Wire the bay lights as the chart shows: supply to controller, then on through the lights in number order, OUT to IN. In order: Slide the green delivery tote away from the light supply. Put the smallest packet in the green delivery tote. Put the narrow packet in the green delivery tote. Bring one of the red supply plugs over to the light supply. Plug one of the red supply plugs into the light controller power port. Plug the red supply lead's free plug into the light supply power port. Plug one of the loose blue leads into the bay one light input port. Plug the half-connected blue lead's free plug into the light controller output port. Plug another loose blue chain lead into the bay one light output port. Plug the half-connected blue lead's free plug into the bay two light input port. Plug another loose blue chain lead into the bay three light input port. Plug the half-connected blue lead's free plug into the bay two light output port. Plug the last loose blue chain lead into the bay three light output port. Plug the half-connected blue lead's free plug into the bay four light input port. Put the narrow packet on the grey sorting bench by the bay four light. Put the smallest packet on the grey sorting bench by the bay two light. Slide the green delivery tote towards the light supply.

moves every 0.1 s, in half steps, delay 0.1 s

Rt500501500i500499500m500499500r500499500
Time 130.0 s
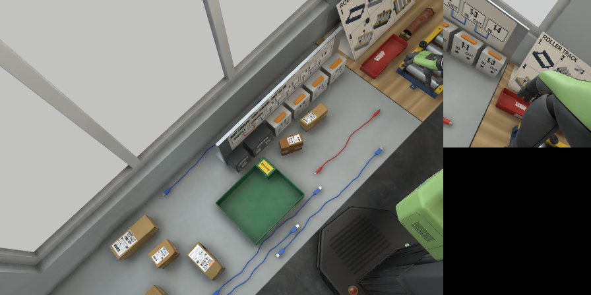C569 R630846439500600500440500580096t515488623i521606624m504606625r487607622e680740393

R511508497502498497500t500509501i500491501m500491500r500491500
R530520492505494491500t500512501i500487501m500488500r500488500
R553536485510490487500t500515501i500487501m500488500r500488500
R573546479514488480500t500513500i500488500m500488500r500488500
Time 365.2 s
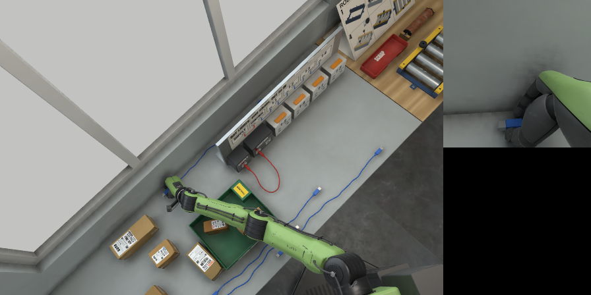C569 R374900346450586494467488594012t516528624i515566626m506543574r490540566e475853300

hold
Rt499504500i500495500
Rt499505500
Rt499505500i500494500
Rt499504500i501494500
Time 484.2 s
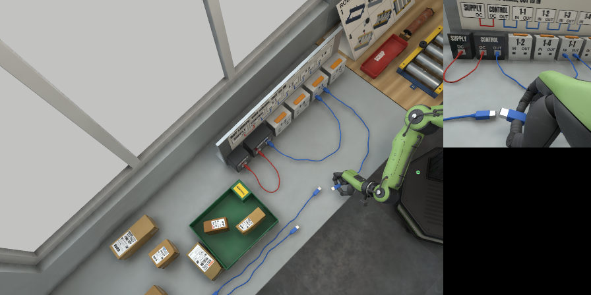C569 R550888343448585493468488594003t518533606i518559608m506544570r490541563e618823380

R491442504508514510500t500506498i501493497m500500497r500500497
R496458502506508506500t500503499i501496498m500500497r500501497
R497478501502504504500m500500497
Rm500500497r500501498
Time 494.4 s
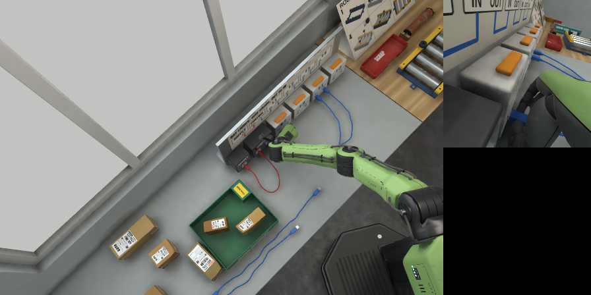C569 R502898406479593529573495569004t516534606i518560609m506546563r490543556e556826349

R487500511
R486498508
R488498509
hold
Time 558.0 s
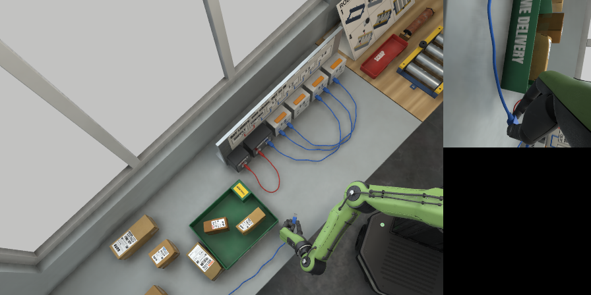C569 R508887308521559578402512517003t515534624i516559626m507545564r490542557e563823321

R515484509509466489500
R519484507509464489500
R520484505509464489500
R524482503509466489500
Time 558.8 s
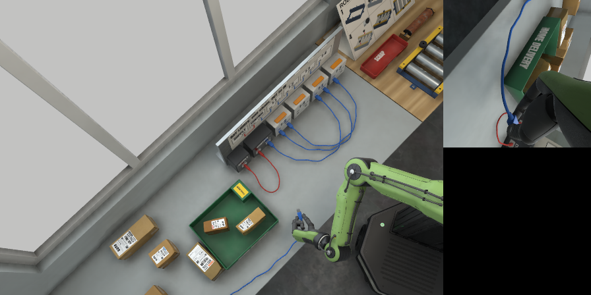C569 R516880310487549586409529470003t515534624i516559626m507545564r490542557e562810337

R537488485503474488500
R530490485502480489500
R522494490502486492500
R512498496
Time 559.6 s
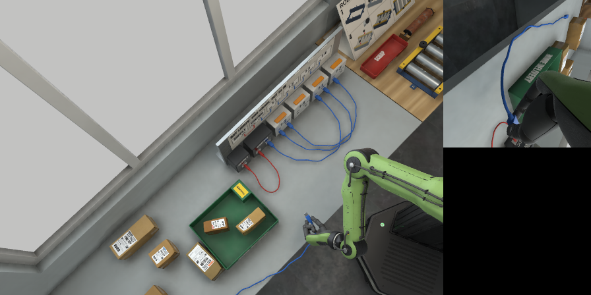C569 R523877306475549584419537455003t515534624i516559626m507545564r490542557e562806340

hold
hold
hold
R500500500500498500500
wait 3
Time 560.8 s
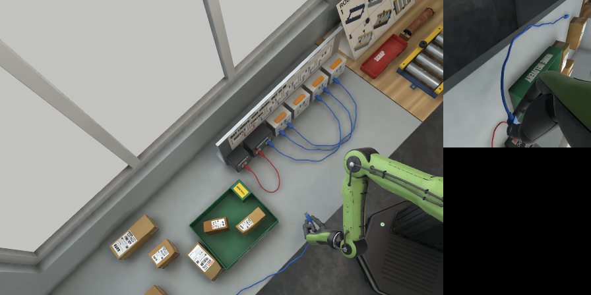C569 R524877310476549584419538456003t515534624i516559626m507545564r490542557e564805346

R505498508 B465501472
B455501465
B447501457
Rt499507497 B441502450
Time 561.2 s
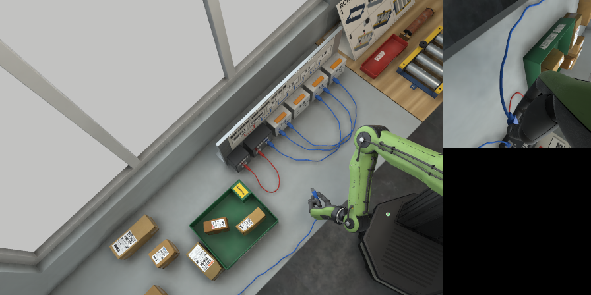C569 R534877339486549586414537465003t515534624i516559626m507545564r490542557e580805372

B435502441
R502500504 B431503437
B429503434
B429503431
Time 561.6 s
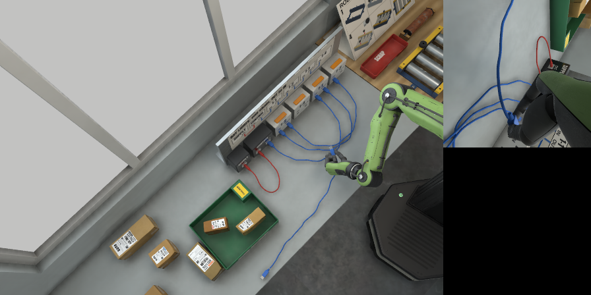C569 R558877385501549587409537480003t514534624i516559626m507545564r490542557e610805410

B429503431
Rt501507498 B432503433
B435503436
B440503441
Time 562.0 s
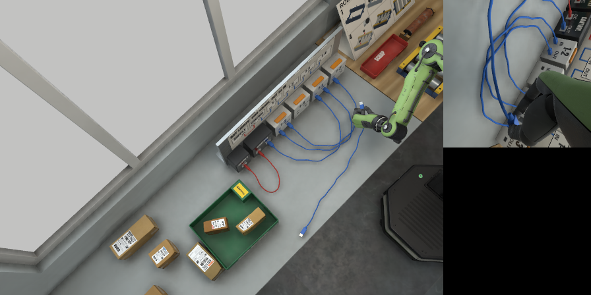C569 R593877428517549585407537498003t514534624i516559626m507545564r490542557e648805443

B447502447
B456502455
B465501464
R496500495 B474501474
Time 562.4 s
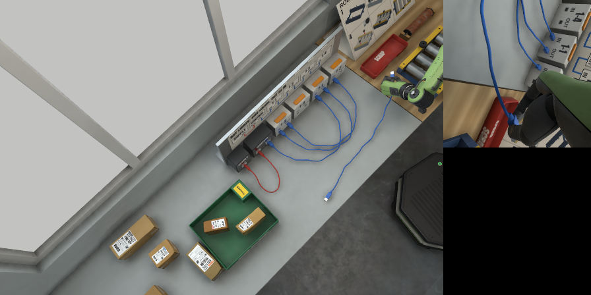C569 R624877456530549582408537511003t514534624i516559626m507545564r490542557e677805461

B484500486
R494500494t502507499
hold
R495500497
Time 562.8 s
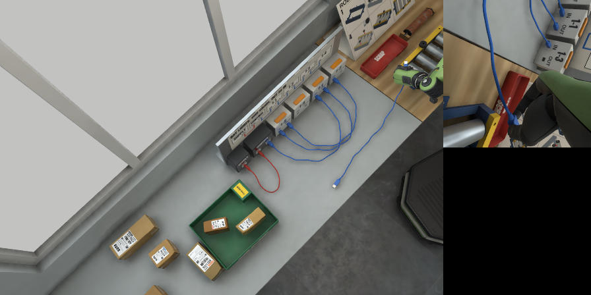C569 R632877461532549581408537514003t514534624i516559626m507545564r490542557e683805464

hold
hold
hold
hold
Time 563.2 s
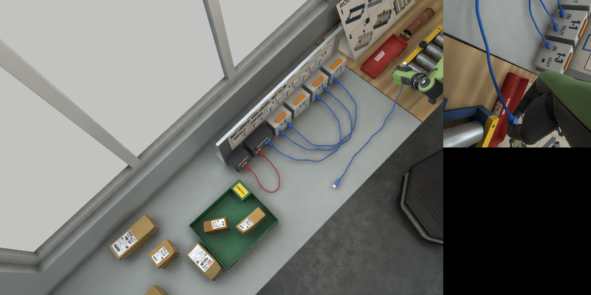C569 R632877462533549581408537514003t515534624i516559626m507545564r490542557e683805464

hold
hold
R476498502500496504500
R448496506498494508500
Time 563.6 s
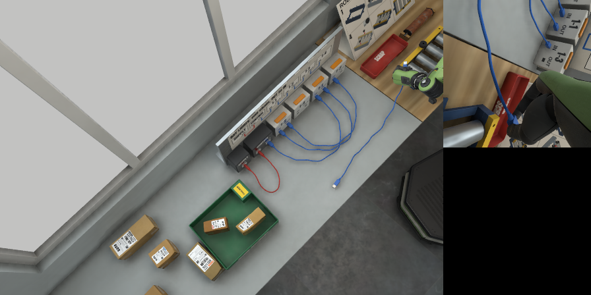C569 R631877462533549581408537514003t515534624i516559626m507545564r490542557e683805464

R416496508496490511500
R399496509495488513500
R391496512492484516500t501508498i502491497r500501500
R391498512490484517500t501510497i502489496m500500499r500501499
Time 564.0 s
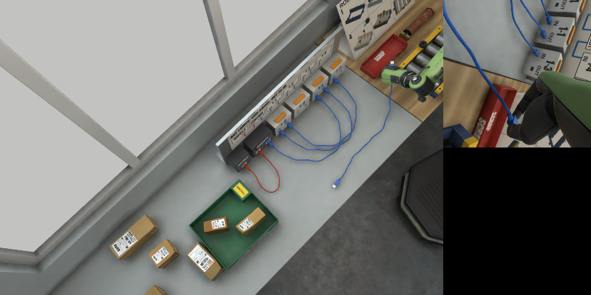C569 R613877464523554581405530507003t515533624i516559626m507545564r490542557e676806462

R392508510484484519500t501512496i502488495
R395520507479486520500t502514495i502487495
R408534506475486518500t502516495i502486495
R427544501476490516500t502517494i502484494
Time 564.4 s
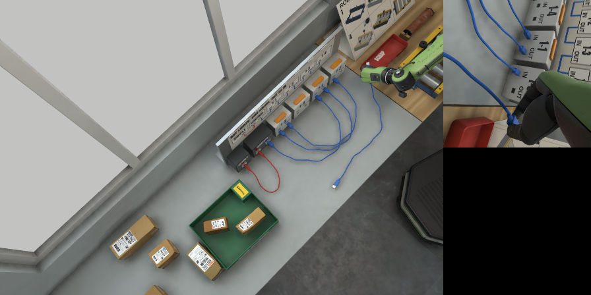C569 R591880466507565576402517494003t515534624i516558625m507545563r490543556e671811457

R450542498479492511500
R469532498486496508500
R484516500492498505500
Rt502514496i503486495
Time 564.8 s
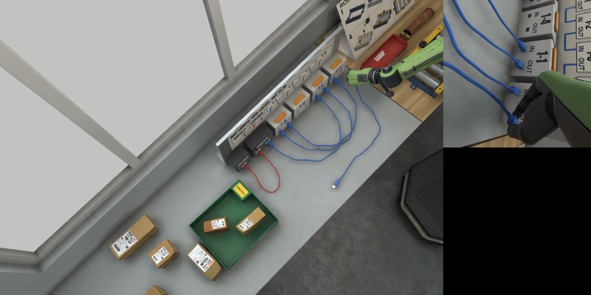C569 R581888465500574568401510489002t515534624i516559625m507545563r490543556e669817452

Rt501508497i501491497m500501499
Rt501507498i501493498
hold
Rm500499501
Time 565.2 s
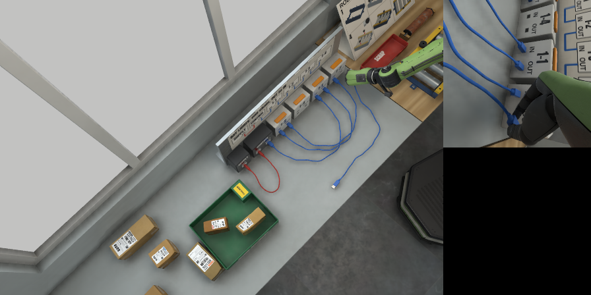C569 R580888465499574567401509488004t515533624i516559625m507546562r490543556e669816453

R501500498500494500500
R500502500500486500500
R501504503499478502500
R500506504499472502500
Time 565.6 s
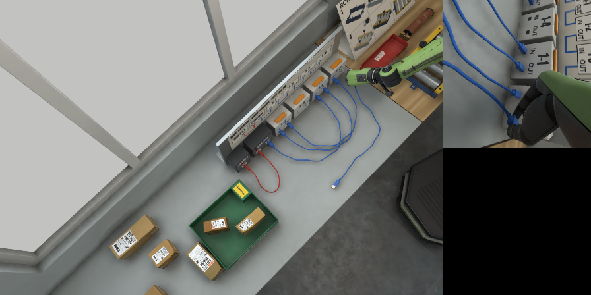C569 R580889465494574567402509482003t515533624i516559625m507545563r490543556e670815454

R501508503499468502500
R501508503496466502500
R501506505495464501500
R501508505493464503500
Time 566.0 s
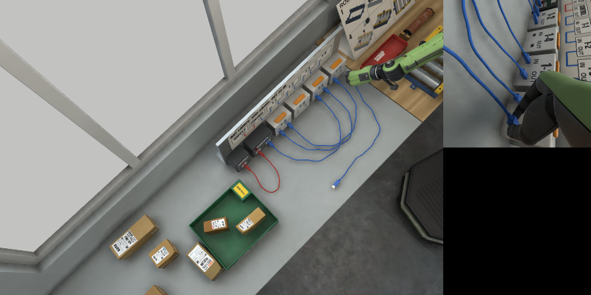C569 R580890466478575563409507460003t515533624i516559625m507545563r490543556e672810458

R499508506492464505500
R499508506491466507500
R499506506491470507500
R500506504491476507500
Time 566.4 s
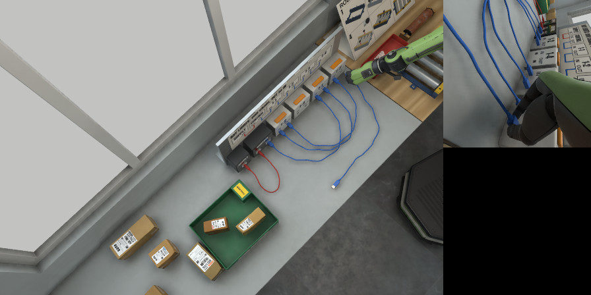C569 R579892467461577551421501438003t515533624i516559625m507545563r490543556e673808460

R500508504494484506500
R497510505497492505500
R497510505500498504500
R496504502
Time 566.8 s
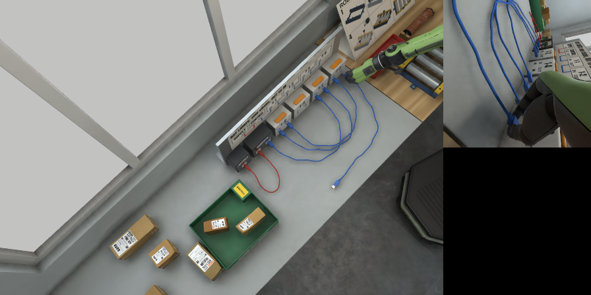C569 R578894468453576544428496431003t515533624i516559625m507545563r490543556e673811458

hold
hold
hold
R499500502500502500500
R497500501503504499500
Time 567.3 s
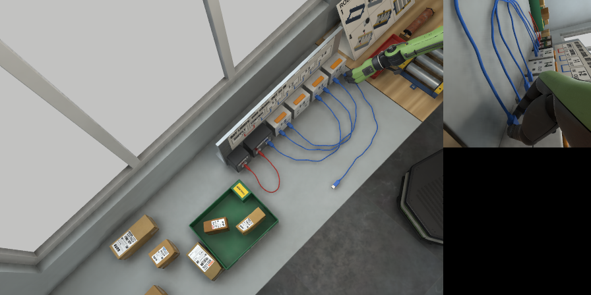C569 R578894468453576545428496431003t515533624i516559625m507545563r490543556e673811458

R496500502503504499500
R496498502
R497500505
R495500504499500502500
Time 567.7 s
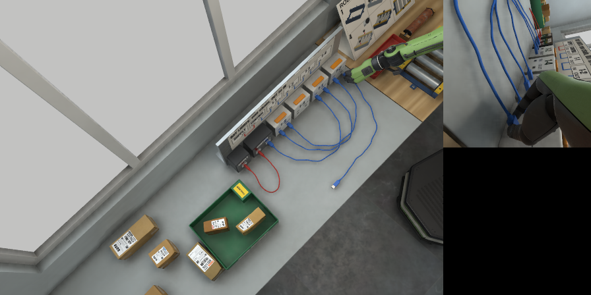C569 R577894469454576546426496433003t515533624i516559625m507545563r490543556e672811458

R496500502
R496500502502500501500
R495500504502502501500
R495500504
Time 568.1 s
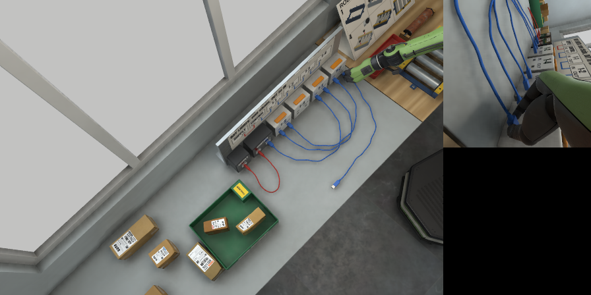C569 R576894469453575547426496433003t515533624i516559625m507545563r490543556e672812457

hold
Rt501509497i501491497
Rt501511497i502489497
Rt501513496i502488496
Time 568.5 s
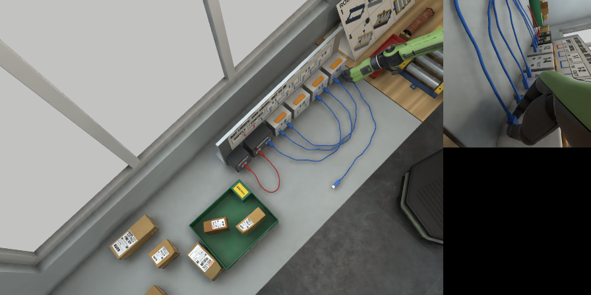C569 R576894470453575547426495433003t516534624i516559625m507545563r490543556e672812457

Rt502517494i503483493
R501500503t503528488i505472486r500499501
Rt504536482i507465480r500500501
R501498503
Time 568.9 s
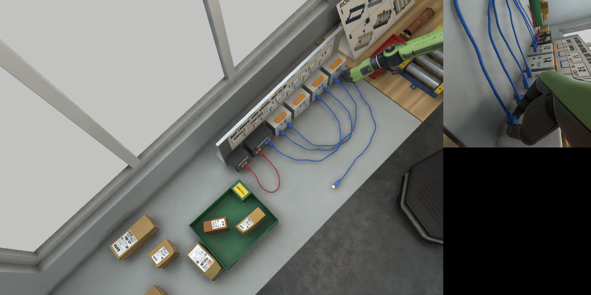C569 R576894470453575547426495433002t516534624i516558625m507545563r490543556e672812457

R501498503r500500499
R499500506t505536482m500501499r500500499
R496500507501500503500
R495500509
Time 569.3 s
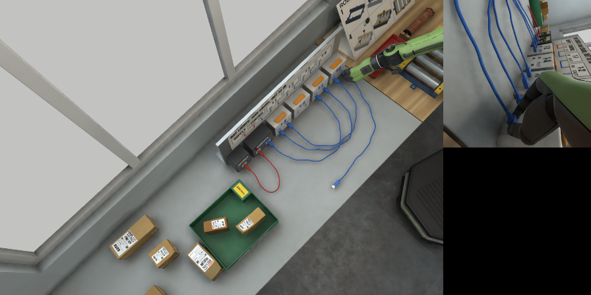C569 R576894470453575547426495433002t515535624i516558625m507545563r490543556e671812457

R495502509
R495502509502502501500
R494500510502502501500
R493500512
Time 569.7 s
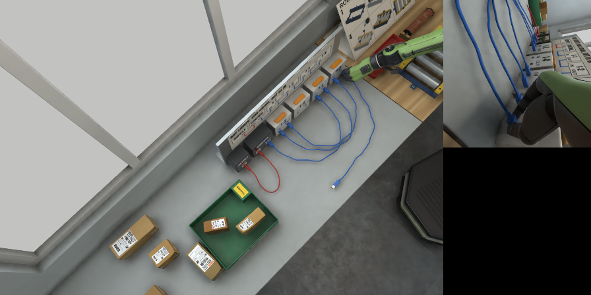C569 R575894471452574547426494433002t516535624i516558625m507546562r490543556e671813456

R492502514502500501500
R491502515503502502500
R491502515
R492502514501502503500
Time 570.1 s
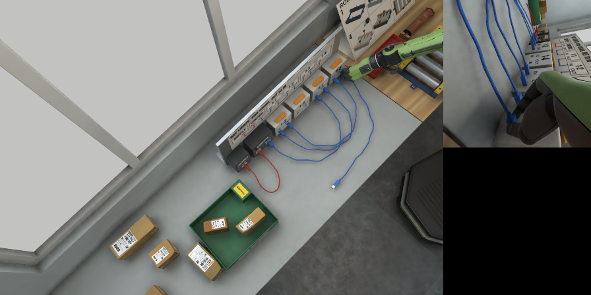C569 R574894472452573548425494434002t517535624i517558625m507546562r490543556e670814455

R491502515
R492502516
R492502516
hold
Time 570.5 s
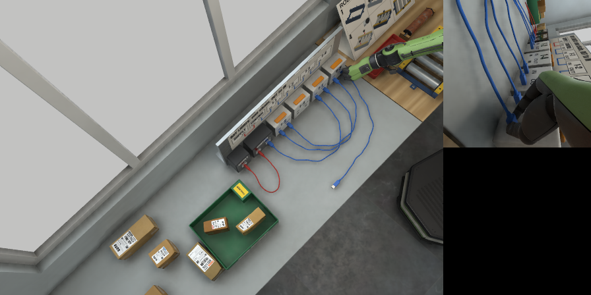C569 R574893472451573548425493434002t517535624i517558625m507546562r490543556e670814454

hold
R492504514
hold
hold
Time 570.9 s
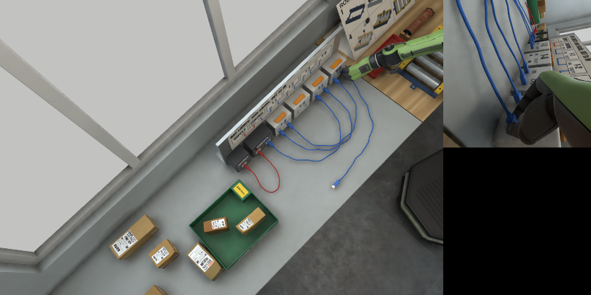C569 R574893472451573548425493434002t517535624i517558625m507546562r490543556e670815454

R494504510
R497502505501500498500
R499502502
R501502498499500497500
R504502498
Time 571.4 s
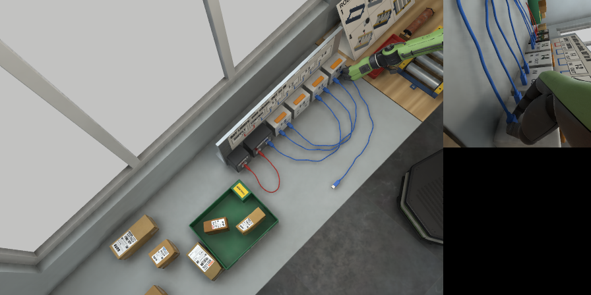C569 R574894472452573548425494434002t516535624i517558625m507546562r490543556e671814455

R505502496501500498500
Rt504529486i506471485
Rt504529487
Rt506533484i507468482
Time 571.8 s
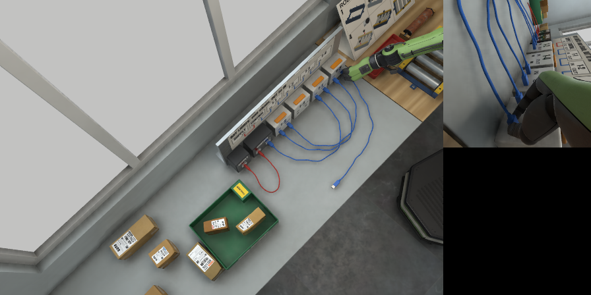C569 R575894472453574548425495434002t515535624i516558625m507546562r490543556e671813456

Rt506536482i508465480
Rt504528488i505472487
Rt501510497i501490497
Rt500499500i500501500
Rt500498500i500502500
Rt501497500i500503500
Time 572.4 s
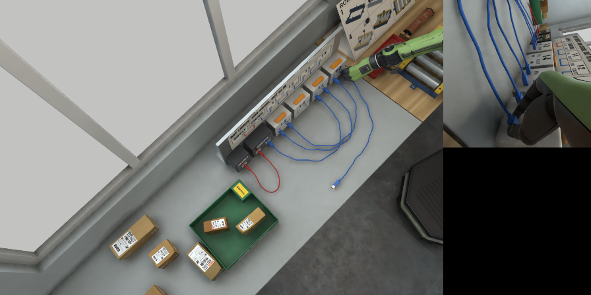C569 R575894471453574548425495434006t514533624i516561626m507546562r490543556e671813456

hold
Rt500498500
Rm500500502r500499503
Rt500499500m500497505r500499505
Ri499501500m499498508r500499505
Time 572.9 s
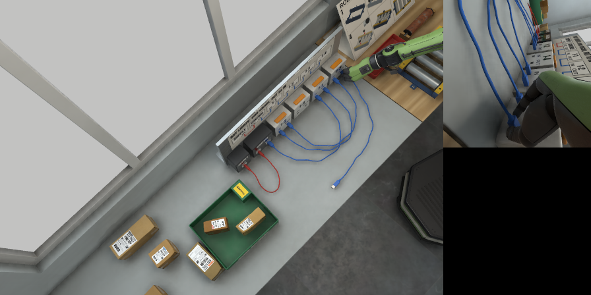C569 R575894471453574548425495434009t515530624i516563626m507545564r490542558e671813456

R500494500500498500500m499499504r500499505
R502476501499498497500m500500502r500499505
R503456502498496492500m500500502r500499504
R509442501501498487500
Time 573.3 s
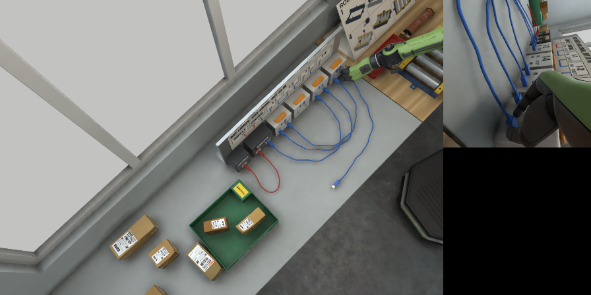C569 R575891471453575547426496433008t515530624i515564626m506543569r490541564e671808459

R512436496502500480500m500500502
R515440483509504477500m500500502
R517448471514508476500m500500502
R519464460518512481500m500500502
